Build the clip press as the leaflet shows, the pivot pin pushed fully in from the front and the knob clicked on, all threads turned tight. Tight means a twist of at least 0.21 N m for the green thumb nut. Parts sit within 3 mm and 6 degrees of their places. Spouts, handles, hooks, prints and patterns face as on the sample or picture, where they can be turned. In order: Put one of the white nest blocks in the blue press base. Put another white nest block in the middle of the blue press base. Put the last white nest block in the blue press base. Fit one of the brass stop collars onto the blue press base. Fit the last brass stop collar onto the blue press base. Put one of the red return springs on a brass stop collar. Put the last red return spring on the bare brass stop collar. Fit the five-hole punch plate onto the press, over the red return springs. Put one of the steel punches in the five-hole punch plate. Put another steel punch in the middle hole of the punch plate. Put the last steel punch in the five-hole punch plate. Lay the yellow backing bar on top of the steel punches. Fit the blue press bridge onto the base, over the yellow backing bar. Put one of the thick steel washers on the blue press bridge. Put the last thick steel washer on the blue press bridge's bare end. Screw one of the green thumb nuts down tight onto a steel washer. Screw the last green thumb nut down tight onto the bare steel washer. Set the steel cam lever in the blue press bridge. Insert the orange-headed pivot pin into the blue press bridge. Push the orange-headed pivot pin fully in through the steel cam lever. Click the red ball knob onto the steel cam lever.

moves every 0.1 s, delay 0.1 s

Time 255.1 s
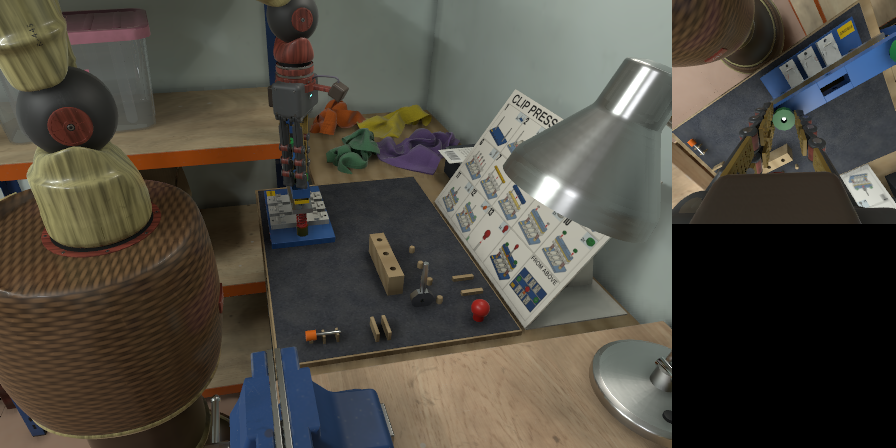C533 R478602458500600500541500591029e415454427

R499498499500558500500
R499498499500556499500
R499498499500543499500
R499498499500529500500
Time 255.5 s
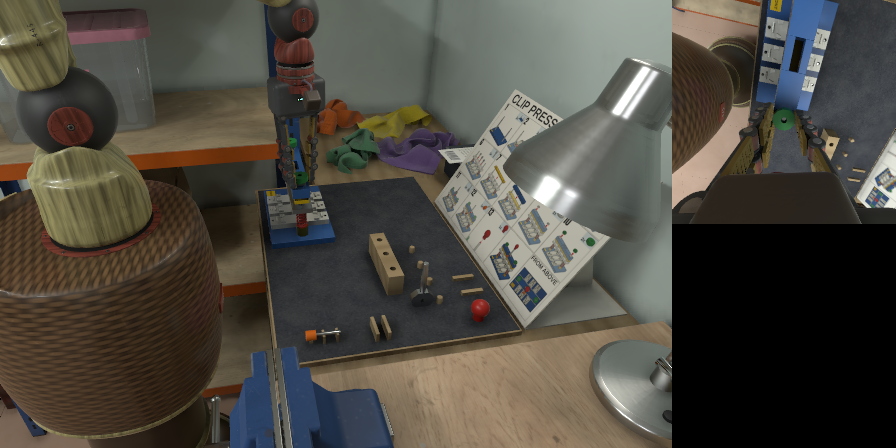C533 R478602458500600500594500533029e415454427

R499498499501521500500
R499498499501520500500
R499498499500519500500
R499498499500522500500
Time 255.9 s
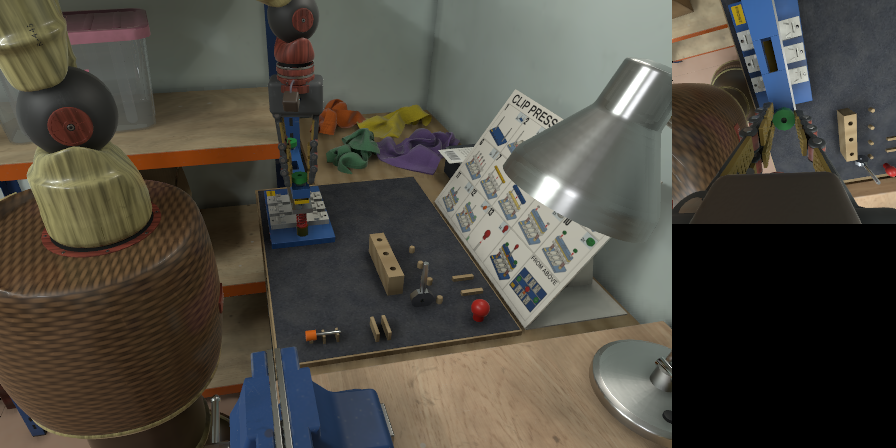C533 R478602458500600500600500497029e415454427

R499498499500534500500
R499498499500548499500
R499498499500556499500
R499498498500558499500
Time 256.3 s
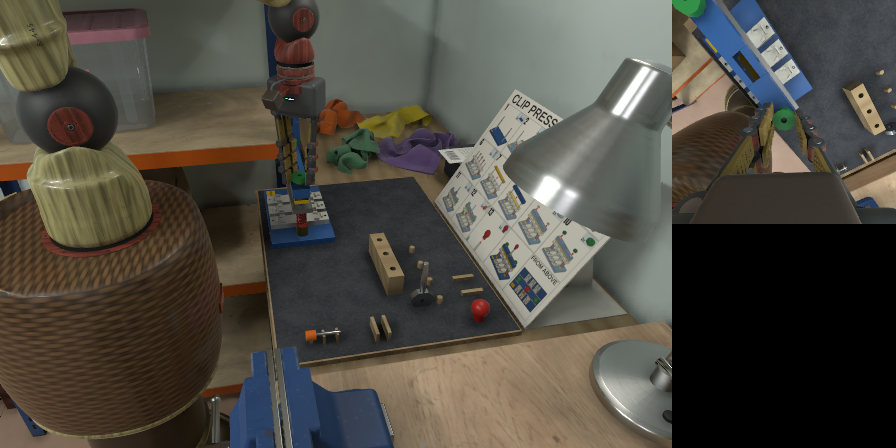C533 R478602458500600500582500443029e415454427

R498498498500559499500
R498498499500559499500
R498498499500558500500
R498498499500555500500
